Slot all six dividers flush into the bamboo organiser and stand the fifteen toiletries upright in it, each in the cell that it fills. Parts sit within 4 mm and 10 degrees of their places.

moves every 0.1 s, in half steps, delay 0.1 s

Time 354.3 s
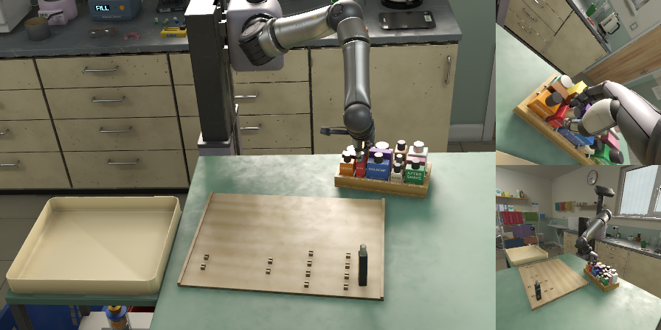C535 R554753615499600501536499593024t512521604i520557606m505557605r492534552e548669653

R500490502
R500476502r500500501
R500450502
R497426504
R497408504
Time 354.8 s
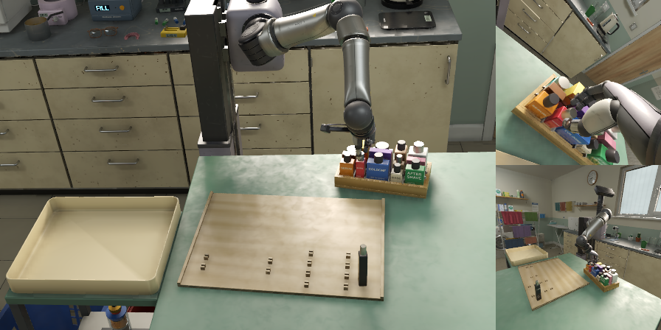C535 R554750615500600501536499593025t512521604i520558606m505558605r492534555e547668654

R497402504
R500410502e479456517
R500430502
R500454502
R498476502
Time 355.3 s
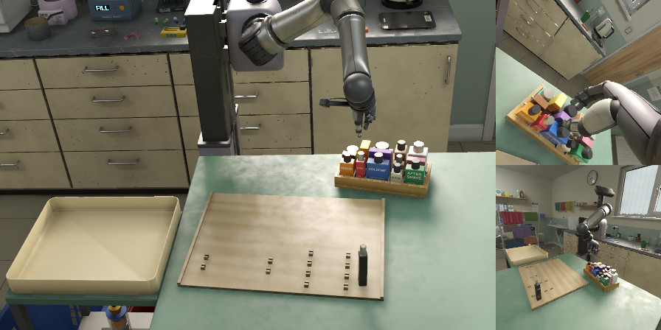C535 R554731615500600501536499593025t512521604i520558606m505558605r492534555e544658658

hold
hold
hold
B501500500
B507500500
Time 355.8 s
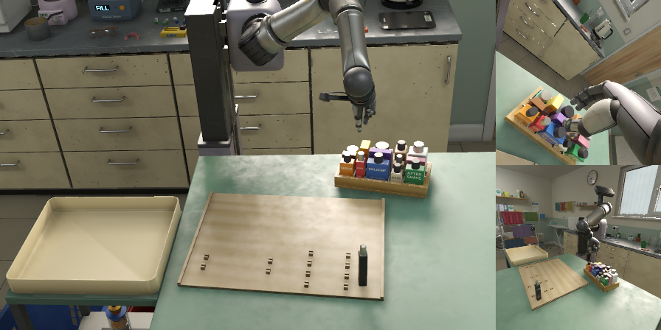C535 R554729615499600501536499593025t512521604i520558606m505558605r492534555e543657659

B519500500
B532500500
B544500500
B554500500
B561500499
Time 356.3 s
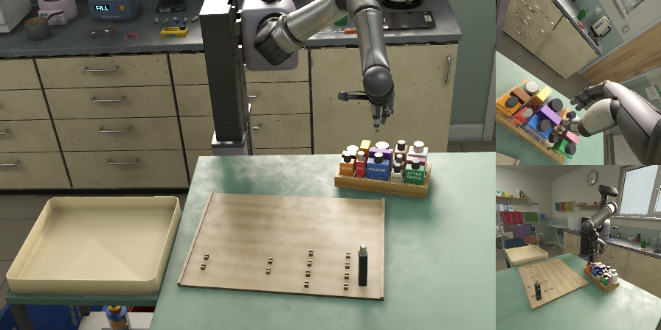C535 R568729614500600501536499593025t512521604i520558606m505558605r492534555e555657658

B564500499
B564500500
B560500500
B554500500
B545501500
